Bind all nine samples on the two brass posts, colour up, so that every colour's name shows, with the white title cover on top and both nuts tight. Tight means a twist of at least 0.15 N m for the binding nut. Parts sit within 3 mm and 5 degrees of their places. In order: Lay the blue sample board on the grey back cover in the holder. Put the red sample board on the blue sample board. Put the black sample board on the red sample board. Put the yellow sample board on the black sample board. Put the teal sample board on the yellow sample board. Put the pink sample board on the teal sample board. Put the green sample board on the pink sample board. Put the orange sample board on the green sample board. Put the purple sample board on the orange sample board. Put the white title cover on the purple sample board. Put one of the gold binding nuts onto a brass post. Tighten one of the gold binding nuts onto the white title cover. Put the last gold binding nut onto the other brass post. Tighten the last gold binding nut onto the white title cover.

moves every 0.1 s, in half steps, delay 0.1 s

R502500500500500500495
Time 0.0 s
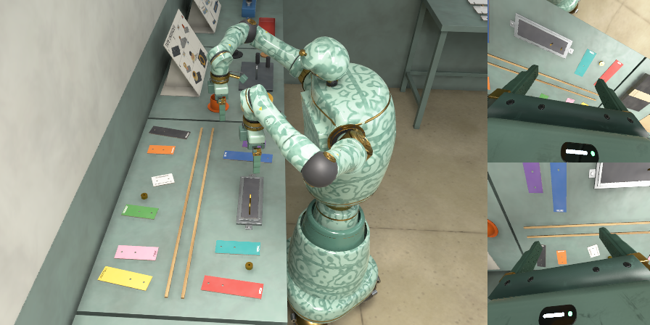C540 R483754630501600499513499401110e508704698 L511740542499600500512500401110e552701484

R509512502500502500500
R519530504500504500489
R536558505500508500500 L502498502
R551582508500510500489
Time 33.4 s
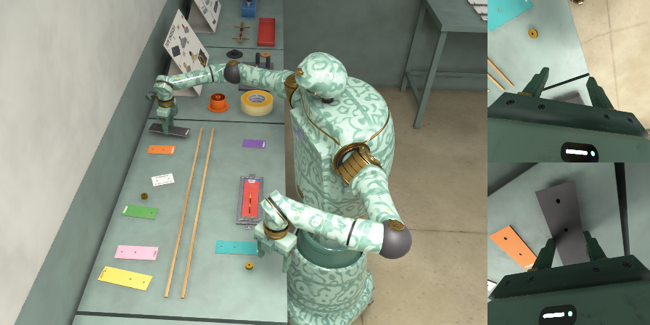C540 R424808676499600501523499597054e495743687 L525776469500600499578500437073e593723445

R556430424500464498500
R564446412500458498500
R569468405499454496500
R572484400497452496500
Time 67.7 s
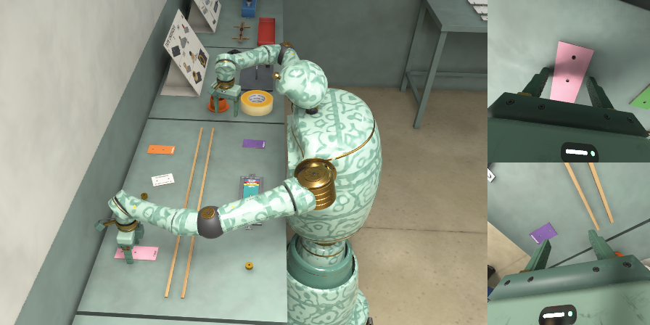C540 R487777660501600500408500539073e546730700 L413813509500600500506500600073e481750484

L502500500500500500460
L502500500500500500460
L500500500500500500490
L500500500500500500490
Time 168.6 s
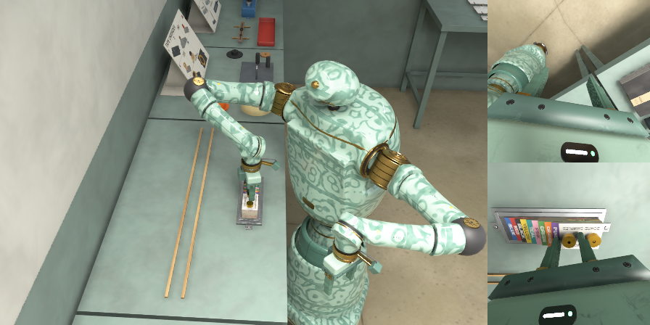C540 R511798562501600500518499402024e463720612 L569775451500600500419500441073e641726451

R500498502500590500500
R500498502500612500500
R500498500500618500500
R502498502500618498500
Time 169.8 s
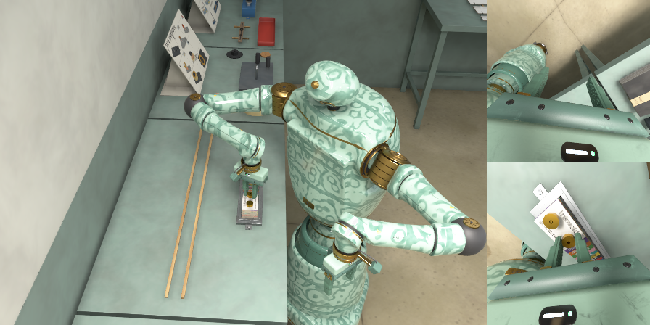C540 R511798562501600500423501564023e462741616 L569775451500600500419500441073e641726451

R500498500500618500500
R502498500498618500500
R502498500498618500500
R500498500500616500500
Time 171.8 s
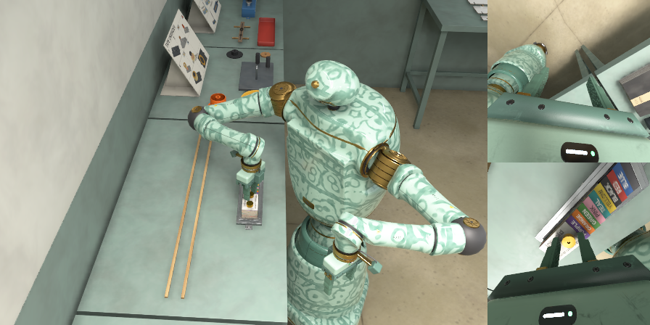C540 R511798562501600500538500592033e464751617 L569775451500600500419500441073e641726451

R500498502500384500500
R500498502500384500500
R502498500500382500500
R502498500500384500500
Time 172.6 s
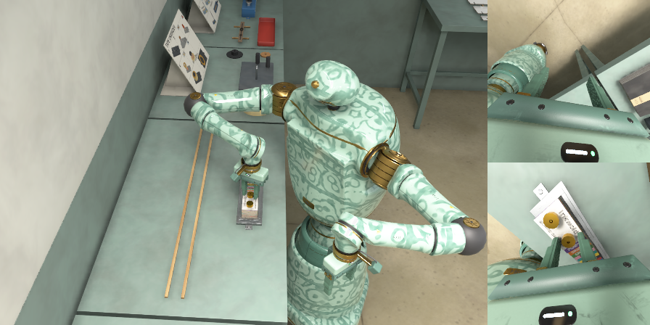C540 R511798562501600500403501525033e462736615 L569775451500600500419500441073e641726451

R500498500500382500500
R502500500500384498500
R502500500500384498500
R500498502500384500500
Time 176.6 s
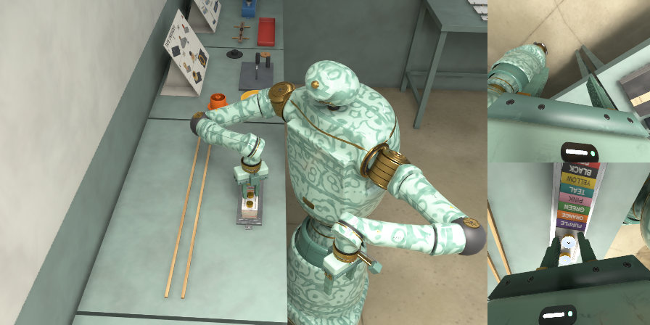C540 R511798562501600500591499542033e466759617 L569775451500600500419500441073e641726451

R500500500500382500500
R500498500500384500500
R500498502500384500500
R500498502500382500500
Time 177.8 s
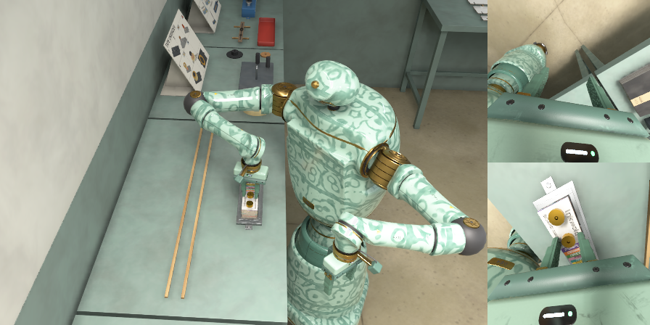C540 R511798562501600500400501504033e462734615 L569775451500600500419500441073e641726451

R502498502500382498500
R500500500498382500500
R500500500498382500500
R500498502500384500500
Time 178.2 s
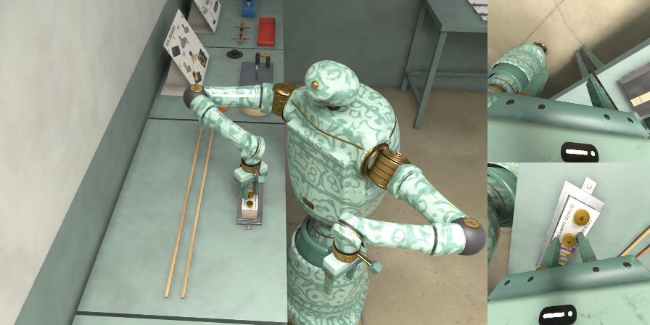C540 R511798562501600499432500427033e462727614 L569775451500600500419500441073e641726451

R500498502500384500500
R500498500500384500500
R500500500500390500500
R500500500500432500500
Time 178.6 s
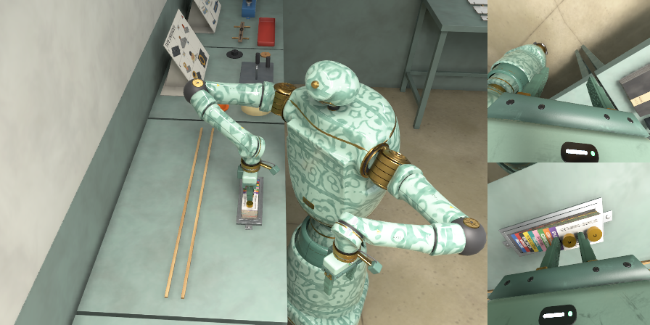C540 R511798562502600499509499400033e463721613 L569775451500600500419500441073e641726451

R500498502500484500467
R500498500500544500500
R500500502500590500500
R500500502500612500500e497524505
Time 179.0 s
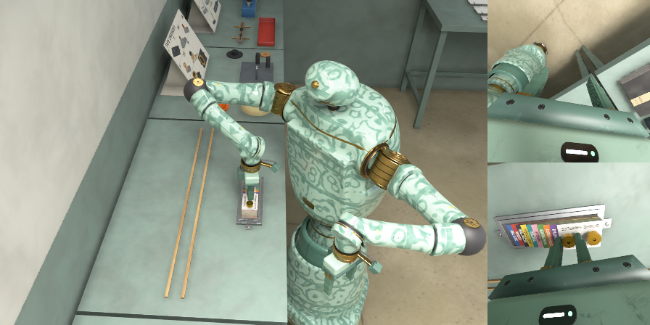C540 R511798562502600499487500401024e463723613 L569775451500600500419500441073e641726451

R500500502500616500500
R500500502500618500500
R500500502500618500500
R502500502500618498500
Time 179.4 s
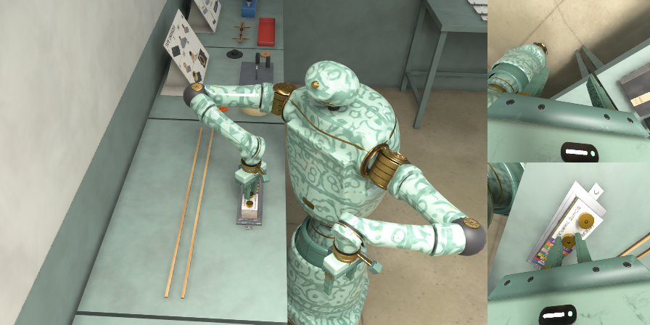C540 R511798562501600499417500445024e462729614 L569775451500600500419500441073e641726451

R502500502500616498500
R500500502500618498500
R500500502502618498500
R500500502502618500500
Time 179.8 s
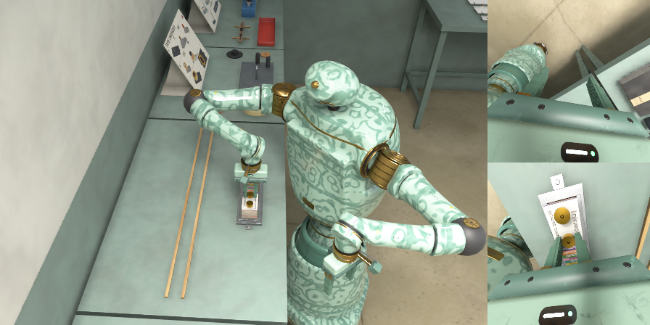C540 R511798562501600499401501516024e462734616 L569775451500600500419500441073e641726451

R502500502500618500500
R502500502500618500500
R500498500500616498500
R500498500500616498500
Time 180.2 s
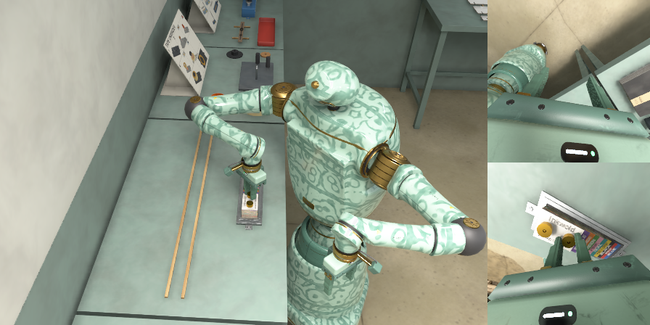C540 R511798562501600500457501590024e462744617 L569775451500600500419500441073e641726451

R500500502500618500500
R502500502500618500500
R502498500500618500500
R500498500500618500500
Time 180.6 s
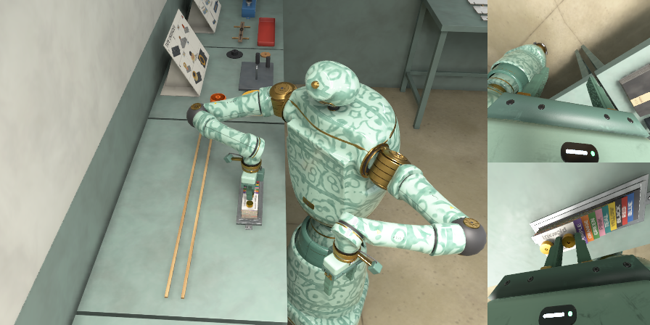C540 R511798562501600500540500592024e464752617 L569775451500600500419500441073e641726451

R500498500500616500500
R502498500500616498500
R502498500500610498500
R500498502500568500500
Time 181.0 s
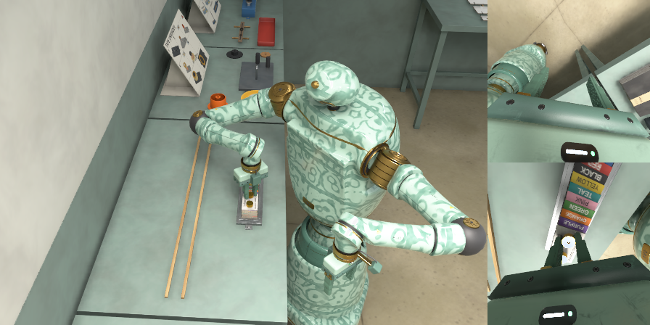C540 R510798562501600500595499531024e466760617 L569775451500600500419500441073e641726451

R500498502500526500500
hold
hold
R502498500500452500510
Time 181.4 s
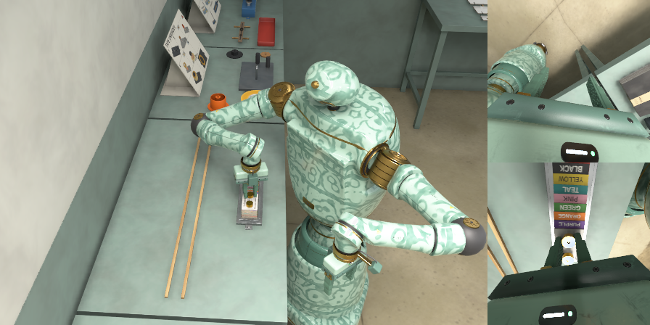C540 R510798562501600500598499520024e467761617 L569775451500600500419500441073e641726451

R502500500500404500500
R500498500500384500500
R500498502500382500500
R500500502498382500500
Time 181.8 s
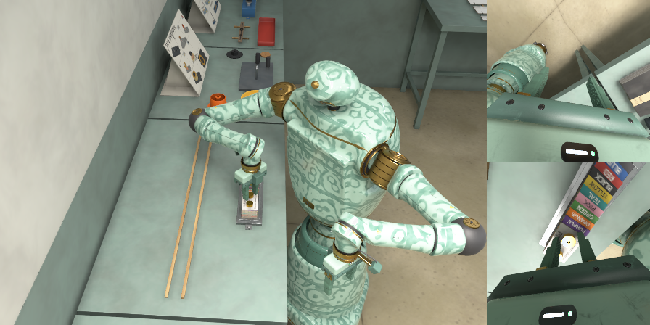C540 R511798562501600500557499582034e464753617 L569775451500600500419500441073e641726451

R502500502500384500500
R500498502500384500500
R500498500500382500500
R500498500498384500500
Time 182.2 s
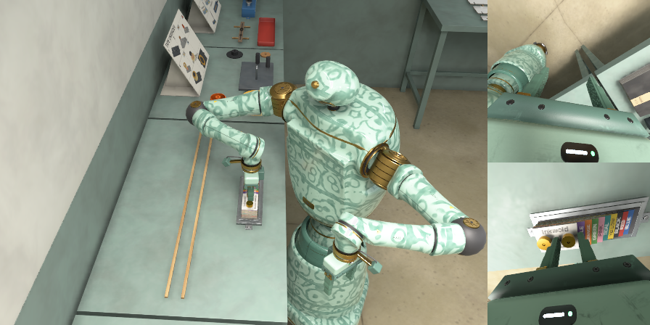C540 R511798562501600500475500597034e463745617 L569776451500600500419500441073e641726451

R502498500498382500500
R500498502500382500500
R500500502500384500500
R500500500500384500500
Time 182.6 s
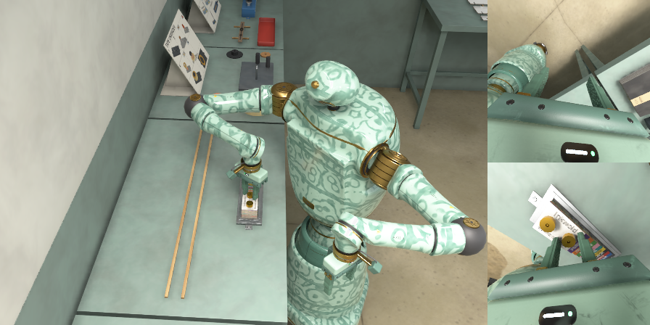C540 R511798562501600500411501545034e462738616 L569775451500600500419500441073e641726451

R502498500500384500500
R500498502500382500500
R500498502500382500500
R500500502498382500500e503460495
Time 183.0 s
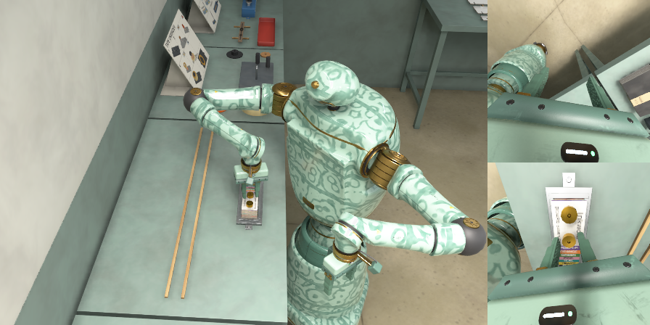C540 R511798562501600500404501472034e462732615 L569775451500600500419500441073e641726451

R502500500498382500500
R502498500500382500500
R500498500500382500500
R500498502500384500500
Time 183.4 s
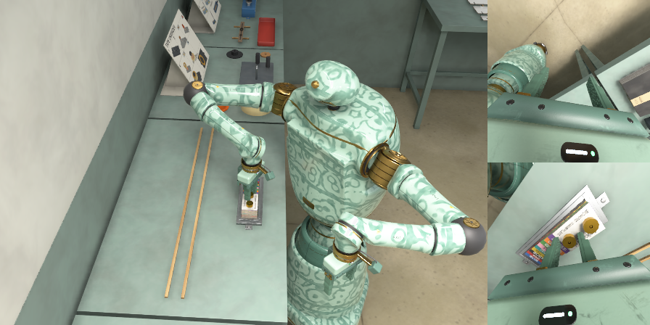C540 R511798562501600499468500405034e463723613 L569776451500600500419500441073e641726451

R500500502500392500500
R500498500500432500500
R500498500500484500467
R500500502500544500500
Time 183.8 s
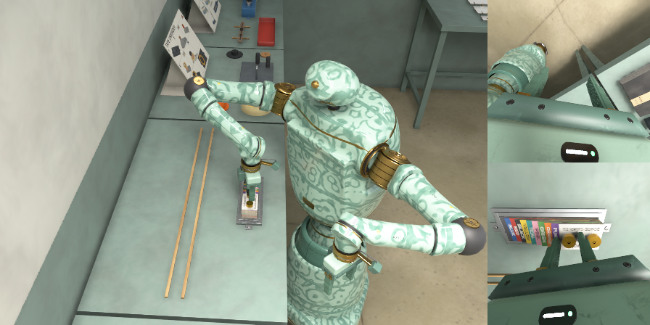C540 R511798562502600499517499402024e463719612 L569775451500600500419500441073e641726451

R500500502500590500500
R500500502500612500500
R500500502500618500500
R500500502500618498500
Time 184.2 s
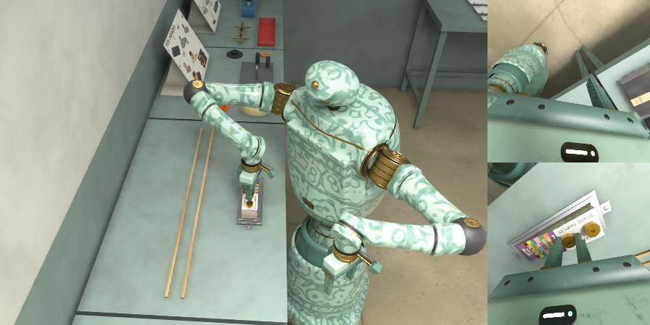C540 R511798562501600499457500410024e463723613 L569776451500600500419500441073e641726451

R500500502500618498500
R500500502500618500500
R500500502502618500500
R500500502500618498500
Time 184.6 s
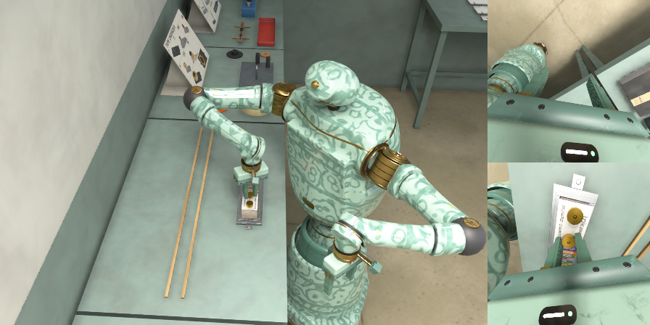C540 R511798562501600500401501484024e462732615 L569775451500600500419500441073e641726451

R500500502500618498500
R502500502500618500500e500528502
R502500502502618500500
R502500502500618498500
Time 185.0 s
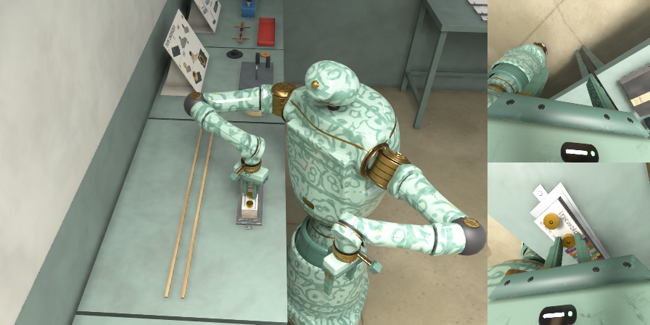C540 R511798562500600499417501556024e462737616 L569775451500600500419500441073e641726451

R500500502500618498500
R500500502500616498500
R500500502500616500500
R502500502500618500500
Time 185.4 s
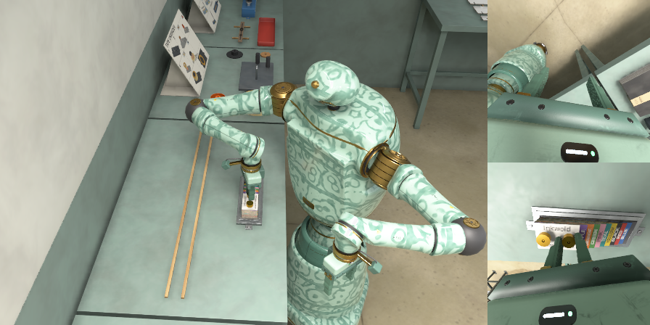C540 R511798562501600500488501599024e463745617 L569775451500600500419500441073e641726451

R502500500500618500500
R502500500500616500500
R500500500500616498500
R500500500500616498500
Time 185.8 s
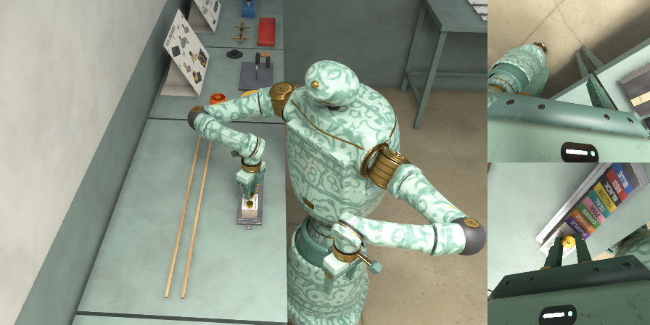C540 R510798562501600500574499567024e465755617 L569775451500600500419500441073e641726451

R502500500500610500500
R502500500500570500500
hold
R500500500500504500500
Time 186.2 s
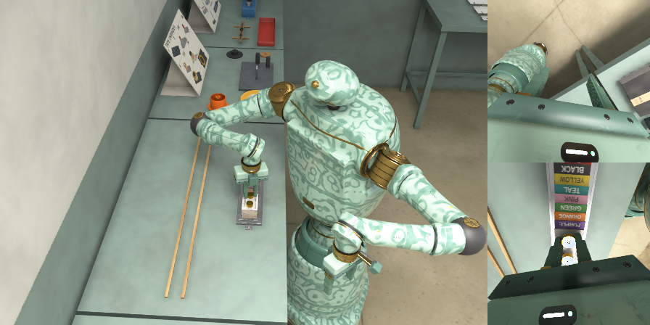C540 R511798562501600500598499520024e466760617 L569775451500600500419500441073e641726451

hold
R500500500500492500510
R500500500498454500509
R500500500498414500500
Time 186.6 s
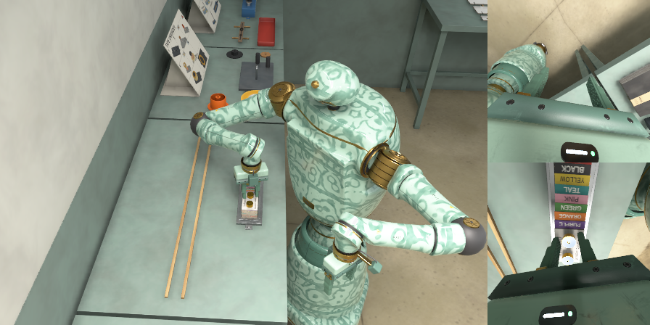C540 R510799562501600500597499526034e466760617 L569775451500600500419500441073e641726451

R502498502500392500500
R502498500500388500500
R500498500500388500500
R500500500500388500500
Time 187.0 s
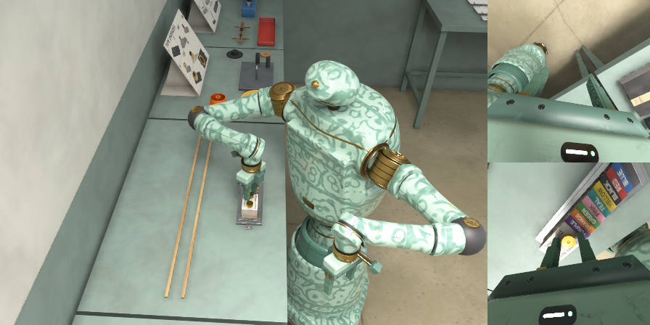C540 R511799562501600499542500591033e464751617 L569775451500600500419500441073e641726451

R500500502500390500500
R500498502500390500500
R500498502500388500500
R500498500498388500500
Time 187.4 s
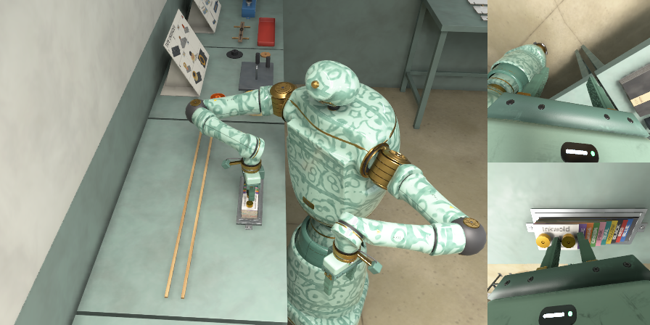C540 R511799562501600500473500596033e463746617 L569775451500600500419500441073e641726451

R500498500498390500500
R500498502500390500500
R502500502500388502500
R502500500500388500500
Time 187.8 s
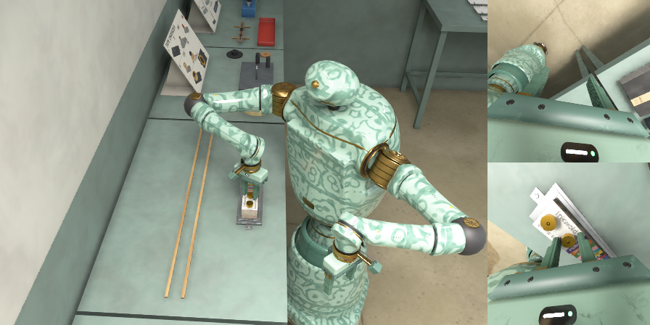C540 R511799562501600500407501537033e462737616 L569775451500600500419500441073e641726451

R500498500500388500500
R500498500498388500500
R500498500498390500500
R500498500500398500500
